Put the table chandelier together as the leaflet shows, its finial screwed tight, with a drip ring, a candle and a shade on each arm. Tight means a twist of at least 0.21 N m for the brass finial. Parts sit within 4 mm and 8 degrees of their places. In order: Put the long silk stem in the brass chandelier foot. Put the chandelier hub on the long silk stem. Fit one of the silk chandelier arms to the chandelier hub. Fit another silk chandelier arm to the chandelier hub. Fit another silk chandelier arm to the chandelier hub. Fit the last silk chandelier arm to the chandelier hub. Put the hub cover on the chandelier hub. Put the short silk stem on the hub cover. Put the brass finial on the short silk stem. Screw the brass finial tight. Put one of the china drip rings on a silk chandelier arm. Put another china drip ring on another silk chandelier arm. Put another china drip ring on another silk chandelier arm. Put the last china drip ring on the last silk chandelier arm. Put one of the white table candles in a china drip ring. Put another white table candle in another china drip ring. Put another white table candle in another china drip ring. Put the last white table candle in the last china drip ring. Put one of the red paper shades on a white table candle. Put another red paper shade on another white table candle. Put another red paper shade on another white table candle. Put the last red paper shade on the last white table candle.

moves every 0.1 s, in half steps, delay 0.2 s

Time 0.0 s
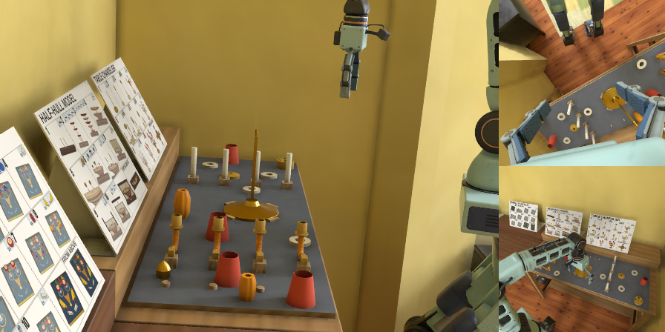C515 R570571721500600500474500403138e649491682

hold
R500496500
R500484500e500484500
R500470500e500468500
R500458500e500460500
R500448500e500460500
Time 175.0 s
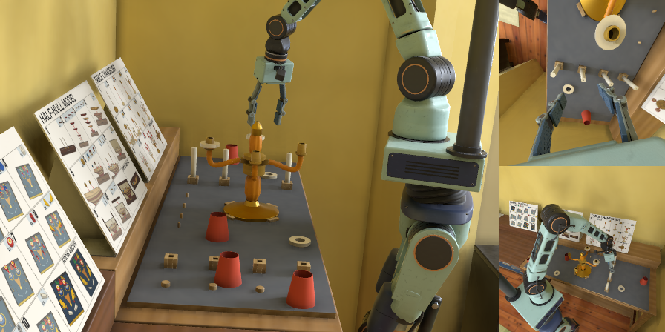C515 R517600762491598515414500450076e576475710

R518554572484472489500
R516564566484472486500
R515572557486470485500
R512578545487472487500
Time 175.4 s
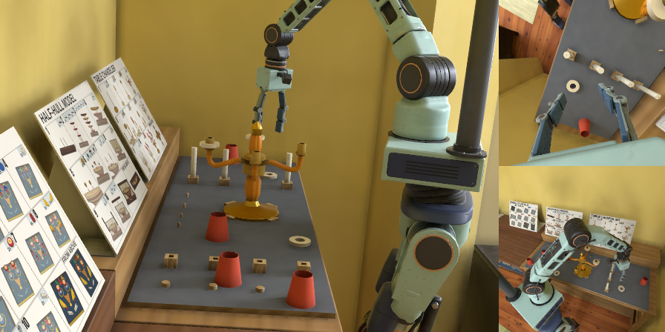C515 R521612778499600500427500432076e573489730

R511582536489474486500
R509584525491478487500
R504578514496484490500
R502556506500490496500
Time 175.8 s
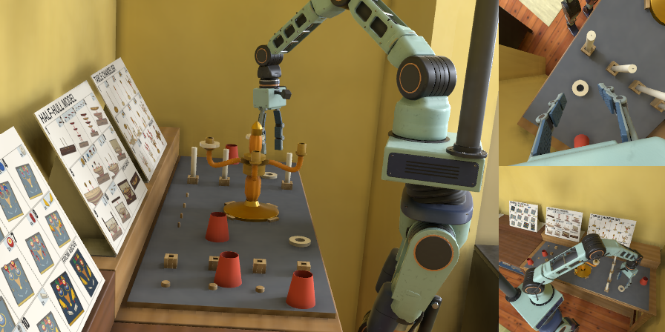C515 R523630787511599491442499419076e567509742

R499534503
R500516500
R500504500
hold
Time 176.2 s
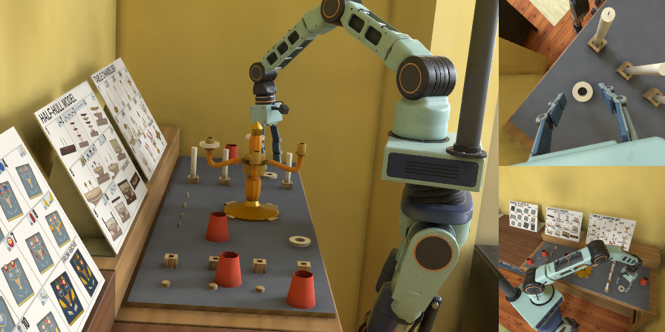C515 R523639787513599491446500416076e564516744

hold
hold
R498514501
R498528501
R498532501
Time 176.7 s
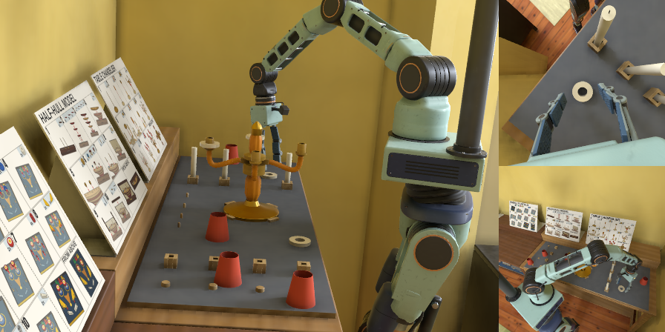C515 R523639787513599492446500416076e564517744

R499528503
R501518502
R500506500
hold
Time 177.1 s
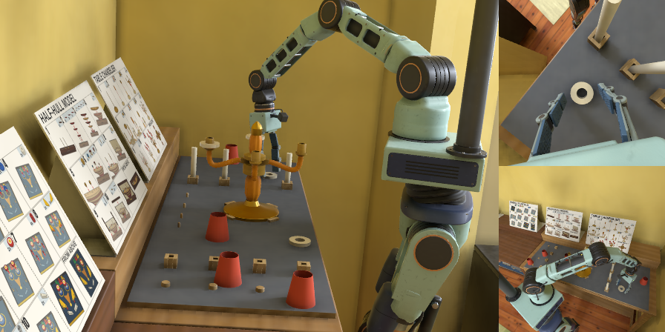C515 R523645788513599491445500416076e562521746

R500500500498500501467
hold
hold
hold
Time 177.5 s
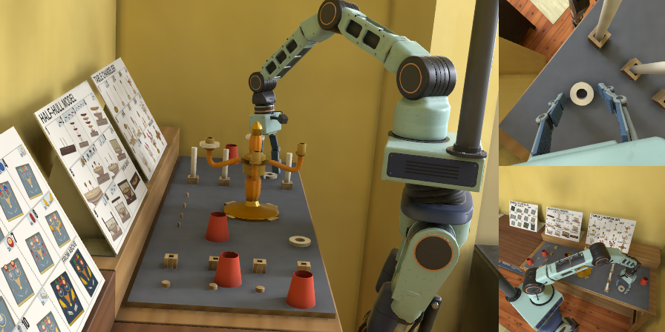C515 R523645788513599491446499416066e563521746

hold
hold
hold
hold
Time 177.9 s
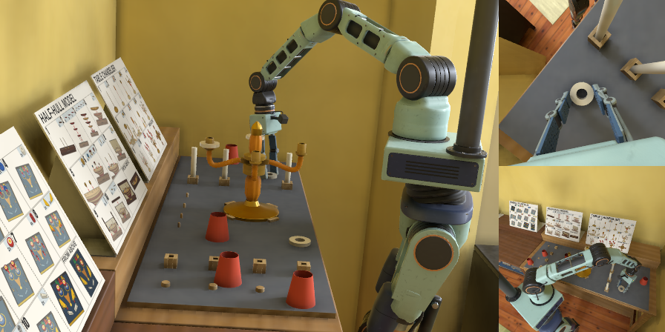C515 R523645788513599491446499416051e563521746

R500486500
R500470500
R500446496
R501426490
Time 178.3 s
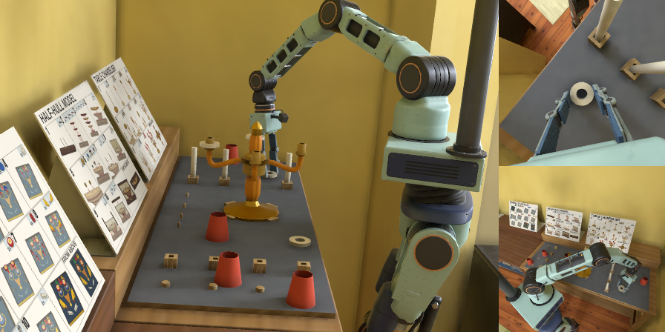C515 R523642788513599491446499416051e563519745

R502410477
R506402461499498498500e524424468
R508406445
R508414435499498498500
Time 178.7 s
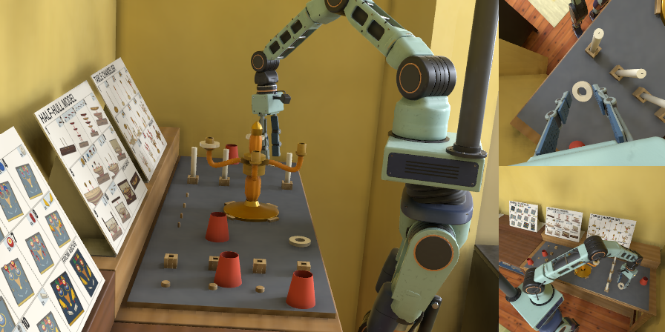C515 R524624783513599492446500416043e567504739

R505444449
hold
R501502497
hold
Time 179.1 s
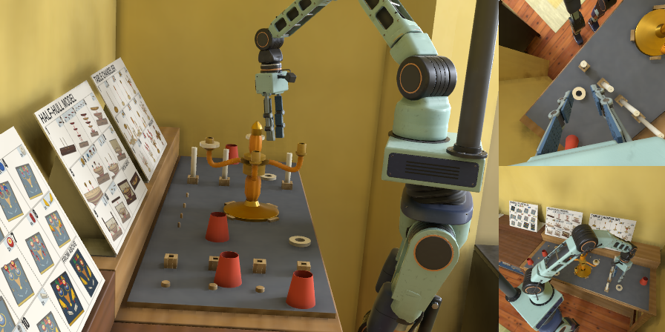C515 R525611773513599492447500415043e571492732

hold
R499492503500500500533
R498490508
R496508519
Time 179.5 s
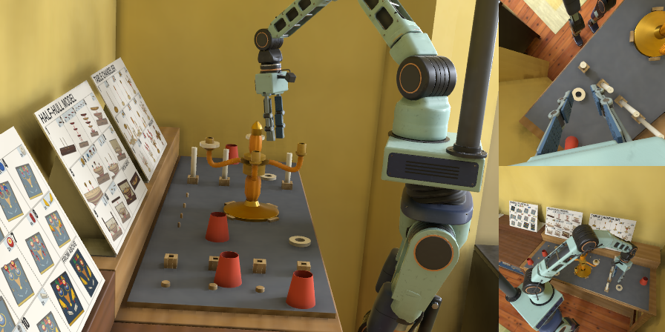C515 R525611773513599491447500415044e571493732

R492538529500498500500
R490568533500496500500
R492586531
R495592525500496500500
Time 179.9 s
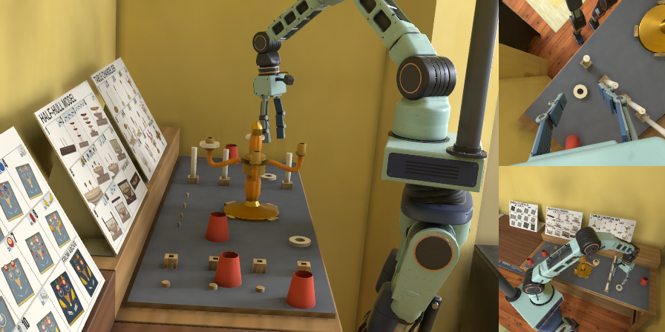C515 R523618779514599491448500415076e568500736

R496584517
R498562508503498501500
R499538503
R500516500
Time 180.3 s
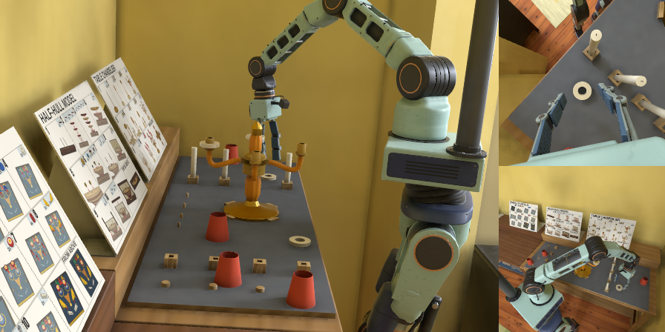C515 R523637783514599492450500414076e564512742

R500504500
hold
hold
hold
hold
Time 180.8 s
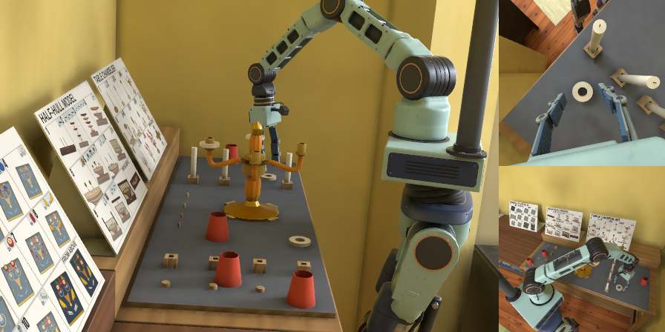C515 R523638783514599492450500414076e563513742

hold
R497500499
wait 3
R500508500
R500516500
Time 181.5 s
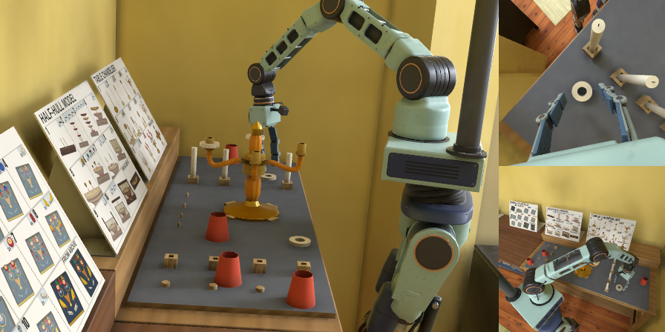C515 R522638783514599492450500414076e563513742

R498526501
R498530501
R498526501501500502500
R501518502
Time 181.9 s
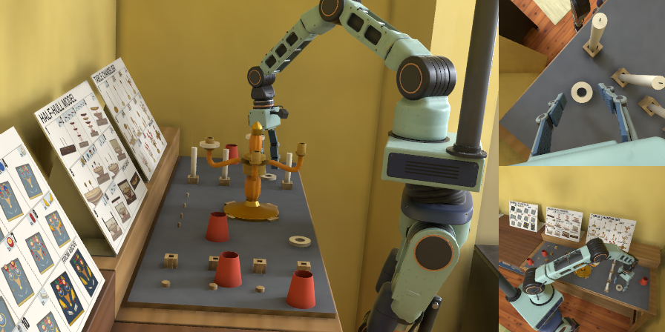C515 R522642783514599492450500414076e562517743

R501508502
hold
hold
R500500500500500500467
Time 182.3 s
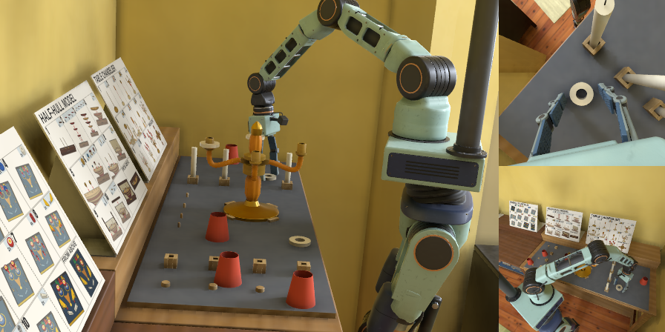C515 R522645783513599492450500414076e562518744

hold
hold
hold
hold
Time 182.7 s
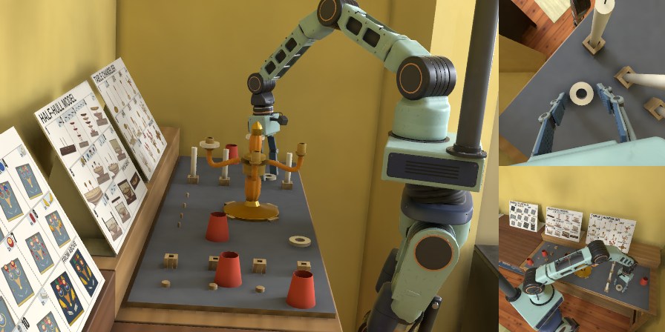C515 R522645783513599492450500414057e562518744

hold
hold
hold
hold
